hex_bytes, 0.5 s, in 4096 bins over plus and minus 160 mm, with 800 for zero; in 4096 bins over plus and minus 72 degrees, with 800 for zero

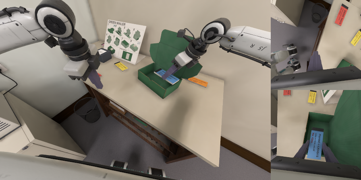R 187 323 410, -25 92 31, 79 0 61, 57. L -167 297 296, 2 99 17, 14 -17 97, 0. Base. Camera 448, 0 74 67, 100 0 0

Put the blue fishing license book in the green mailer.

8DE82ECD3800800800A64800800800800800800FFF800800800
